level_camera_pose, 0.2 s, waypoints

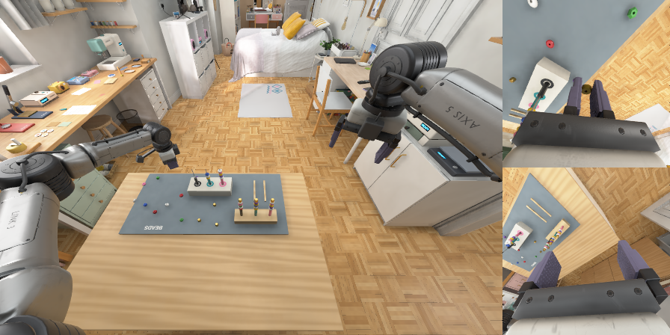R 256 274 309, 0 100 0, 85 0 -53, 94. L -359 564 521, 0 100 0, -45 -1 89, 17. Base. Camera 705, 0 75 66, 100 0 0
R564568327500600500585500447094 L410641380500600500455499589017 B500500500

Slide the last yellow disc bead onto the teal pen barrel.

L421634377500600500449500586012
